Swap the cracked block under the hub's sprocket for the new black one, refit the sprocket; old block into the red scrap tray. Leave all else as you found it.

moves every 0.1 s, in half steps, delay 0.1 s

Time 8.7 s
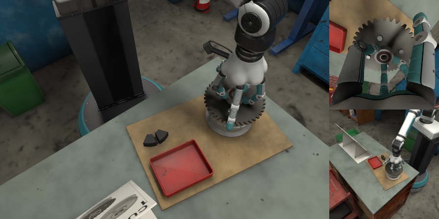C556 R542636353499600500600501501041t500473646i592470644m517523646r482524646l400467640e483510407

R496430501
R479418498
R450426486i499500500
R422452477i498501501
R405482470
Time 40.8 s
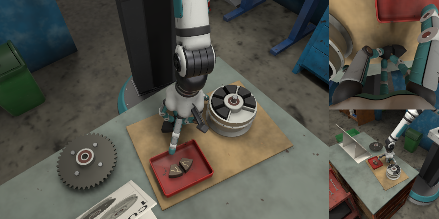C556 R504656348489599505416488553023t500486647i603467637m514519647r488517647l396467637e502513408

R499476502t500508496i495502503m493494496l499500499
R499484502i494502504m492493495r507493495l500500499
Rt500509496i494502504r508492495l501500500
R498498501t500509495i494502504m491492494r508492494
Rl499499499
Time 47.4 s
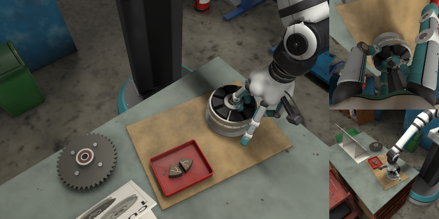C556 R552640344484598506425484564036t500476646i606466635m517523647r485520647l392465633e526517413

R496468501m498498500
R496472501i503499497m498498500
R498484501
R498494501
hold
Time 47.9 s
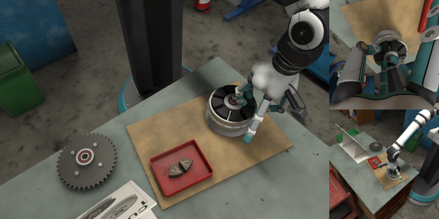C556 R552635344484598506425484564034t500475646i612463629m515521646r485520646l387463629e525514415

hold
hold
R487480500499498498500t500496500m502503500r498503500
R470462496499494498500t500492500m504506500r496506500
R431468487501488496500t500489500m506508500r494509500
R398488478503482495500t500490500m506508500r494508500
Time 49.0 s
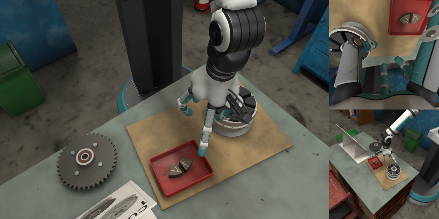C556 R516630336489599504411488544059t500462646i613463629m522531646r478530646l387463629e507507414

R376498474500476494500
R376498474499476496500
R376498476499476496500
R376498476499478496500
R376498476499478496500
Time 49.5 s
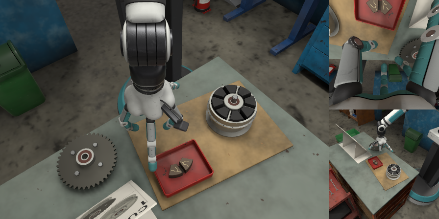C556 R483630329494600502403494523060t500462646i613463629m522531646r478530646l387463629e491508411

R376500476499476496500
R378498476498476494500
R378500476498476494500
R382504476499478496500
R408532484498482499500
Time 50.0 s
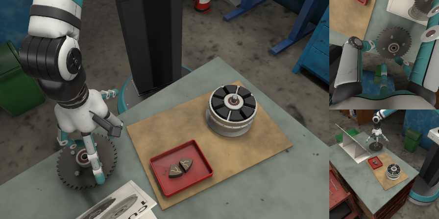C556 R450630321499600501400499501060t500462646i613463629m522531646r478530646l387463629e474516408

R441560490498488499500
R474564495
R494552500
R503528503
R503510503
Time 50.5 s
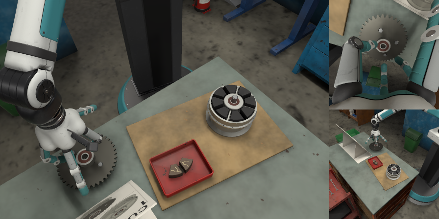C556 R438643319500600500400500494060t500462646i613463629m522531646r478530646l387463629e466529403

hold
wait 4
R503496503
R505496503
hold
hold
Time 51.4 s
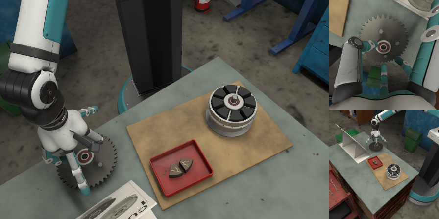C556 R439644319500600500400500494060t500462646i613463629m522531646r478530646l387463629e466529403

R501498504
R501500504
R501514504500502500500
R503532503500504500500
R503540503500504500500
R502536501500504500500
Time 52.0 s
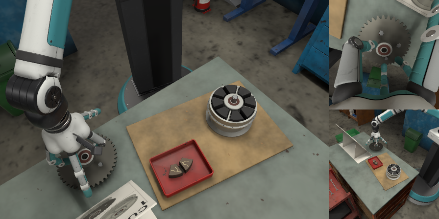C556 R439649319500600500400500496060t500462646i613463629m522531646r478530646l387463629e466531402

R502528501
R503522503
R501512504
hold
Rr500501500
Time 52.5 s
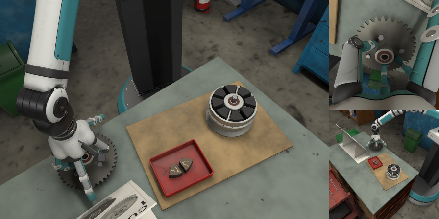C556 R440656319500600500400500497059t500462646i613463629m522531646r478530646l387463629e465536400

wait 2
Rt500504500m498497500r503498500
Rm498496500r503497500
Rt500504500m498496500
Rt500504500m498496500r502497500
Rt500504500m497497500r502497500
Rt500504500m497497500r502497500
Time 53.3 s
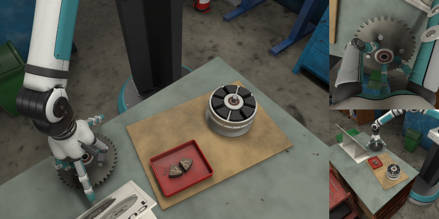C556 R439656319500600500400500497049t500467646i613463629m520526646r481526646l387463629e465536400

Rt500504500m497497500r502497500
Rt500504500m497496500r502497500
Rt500502499m499498499r501499499
Rt500512494i496501503m493491495r506491495l502501502
Rt500522488i494502505m488484490r512484491l505501504
Rt500526485i494502505m486480487r514481488l507502506
Ri494502505l506502505
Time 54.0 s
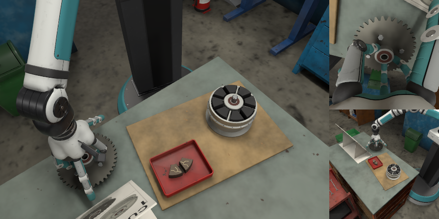C556 R439656319500600500400500497042t500471646i611464631m517524646r483524646l388464630e465536400

Ri494502505l506502505
Ri494502504m486481488l506502505
Ri494502504l506502504
Ri494502504l505502504
Ri493502504l503501502
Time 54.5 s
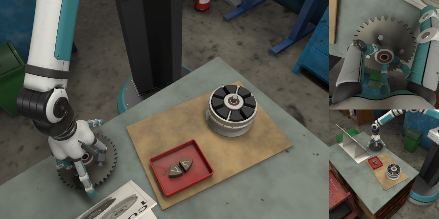C556 R439656319500600500400500497040t500472645i601467638m517523646r484523645l398467639e465536400

Ri493502504l504501502
R501494502i494502504l501500500
Ri495502503
hold
hold
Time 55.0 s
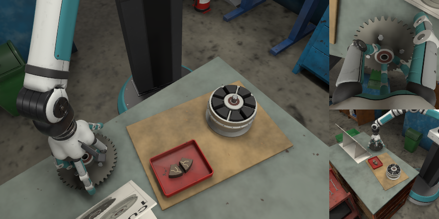C556 R439656319500600500400500497040t500472645i592470644m517523646r484523645l406469644e465536400

R507478504i498501501
R514458506
R532430509
R546404516
R556396521
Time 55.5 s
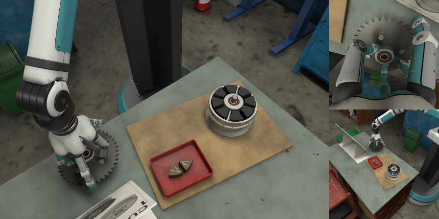C556 R443650320500600500400500497040t500472645i590471645m516524646r484523645l406469644e467530402

R561402522
R570414525
R579424527
R589442532
R596460534
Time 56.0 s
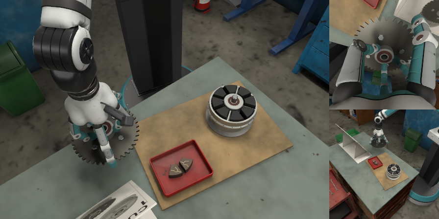C556 R460627326500600500400500497040t500472645i589471645m516524646r484523645l406469644e477510411

R602476535
R602482535500498500500
R603486536
R603486536
R602486535
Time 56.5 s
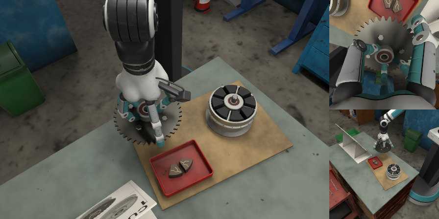C556 R487622335499600500400499497040t500472645i589471645m516523646r484523645l406469644e490500418

R602486535
R600486535499498498500
R600486535
R600486535
R602486535t500524487m487480488r513481489
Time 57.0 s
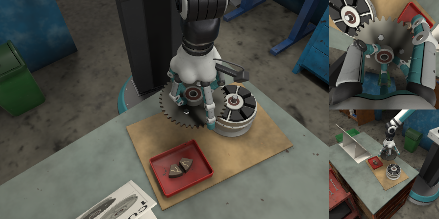C556 R515621344500600499400500496040t500472645i589471645m516523646r484523645l406469644e501495424

R600486535
R594492535500498500500
R570514525
R542536515
R514542506
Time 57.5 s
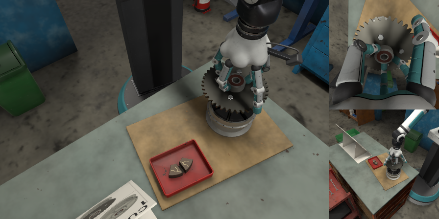C556 R540622352499600499400499495040t500472646i589471645m516523646r483523646l406469644e512495427

R501532502
R496514501
hold
hold
hold
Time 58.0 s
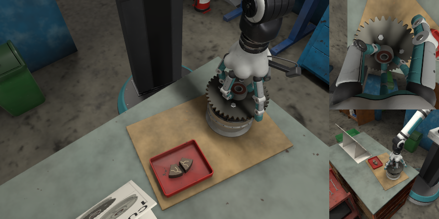C556 R543630353499600500400499495040t500472646i589471645m516523646r483523646l406469644e514499424

hold
R496492501
R496492499
hold
R496492501
hold
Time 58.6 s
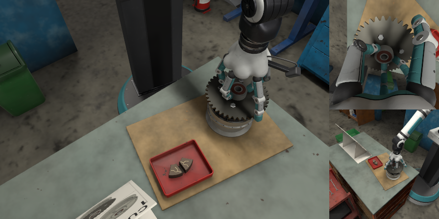C556 R542630352500600499400500495040t500472646i589471645m516523646r483523646l406469644e514499423

hold
R498494501
R498498501
R498500501
R499500502
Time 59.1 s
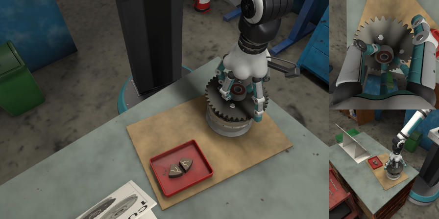C556 R542631353500600500400500495040t500472646i589471645m516523646r483523646l406469644e514499423

R497502503
R497504503
R498504501
R498502501
R498500501
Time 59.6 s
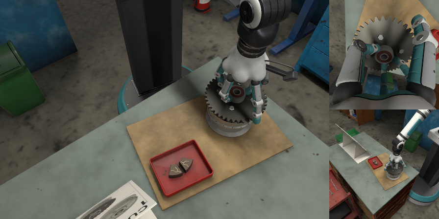C556 R542634353499600500400499495040t500472646i589471645m517523646r484523646l406469644e515501422

R498500501
R498500501
R498502501
R496502501
R497502503
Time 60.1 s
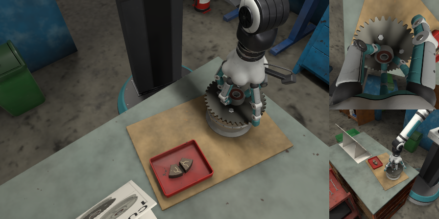C556 R542636353500600500400499495040t500472646i589471645m516523646r483523646l406469644e515502421

R497500503
hold
hold
R499506502t500513494m494489495r507490495l497499498
R499504502t500501500m500499500r500499500l499500500
Rt500499500m500501500r500501500
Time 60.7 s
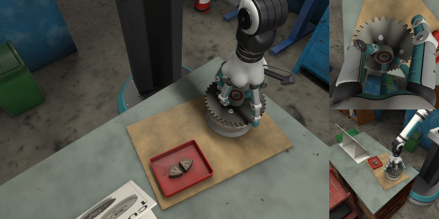C556 R542637352500600499400500495040t500472645i589471645m516523646r483523646l406469644e515502420

R499502502
R497500503t500499500m500500499r500501500
R497496503t500499500i502499499m501501500r499501500
R497494503t500494500i507498497m504504500r496504500l495498497
R498490501t500489500i513496492m507508500r494507500l490497493
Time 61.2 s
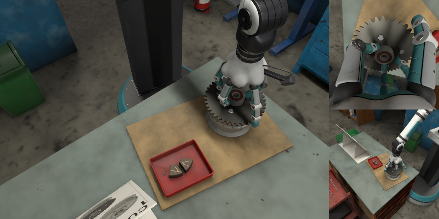C556 R542637353500600499400500495045t500469646i589471645m518525646r482525646l405469643e515502420

R498472501t500488500i513496492m507510500r493509500l488496491
R498452501499500498500t500491500i513496491m506508500r494508500l492498494
R497430505493500496500i511496492l493498494
R494420508486500494500i508497493l493498494
R493426512474500489500i505498495
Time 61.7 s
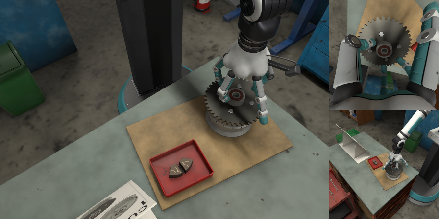C556 R542628353501600497400501495071t500456646i607466634m526536646r474535646l394466635e513497425

R493440512464500485500t500500501l496498496
R492452515460500485500i504499496l498499498
R492458515460500485500i504499496
R492460515459500483500
R494460514459500483500
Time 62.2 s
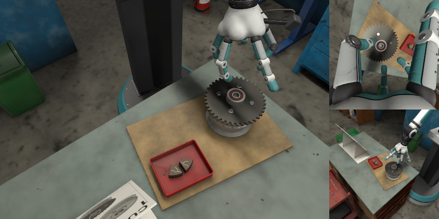C556 R541612355513593466401511493073t500455647i609465633m526536646r474536646l387463629e506483445

R494462514459500483500
R494464514460500485500
R493470512467500487500
R494476508476500490500
R495486504486500496500
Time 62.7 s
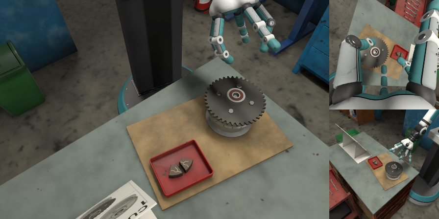C556 R540602358525573436403522487073t500455647i609465633m526536646r474536646l387463629e501478458

hold
hold
hold
hold
hold
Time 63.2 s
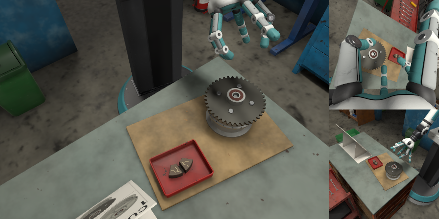C556 R540600358526568432404523486073t500455647i609465633m526536646r474536646l387463629e500477459

hold
hold
hold
hold
hold
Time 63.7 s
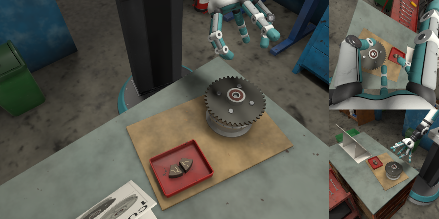C556 R540600358526568432404523486073t500455647i609465633m526536646r474536646l387463629e500477459

done
